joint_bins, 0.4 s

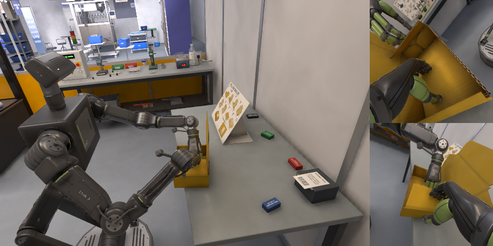R joints 40 24 -24 91 71 -83 -27, 511 -100 893, -6 23 -97, 47 87 18, 60, tips 15 9 125, 22 84 126, 4 85 125, -12 85 122, -27 87 109. L joints 56 11 -43 51 75 -82 -81, 567 57 797, 10 -2 -99, 20 98 0, 79, tips 15 -1 125, 20 -95 124, 4 -94 125, -12 -95 122, -27 -92 108. Torso joints 387. Base. Camera 453 -844 1530, 8 88 -47, 99 -13 -8

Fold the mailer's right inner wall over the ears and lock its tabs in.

107 130 135 138 134 159 71 165 128 128 128 127 128 127 128 128 128 128 128 128 128 128 128 128 128 128 128 128 128 128 209 128 128 128 128 128 128 128 128 128 128 128 128 128 128 128 128 128 128 128
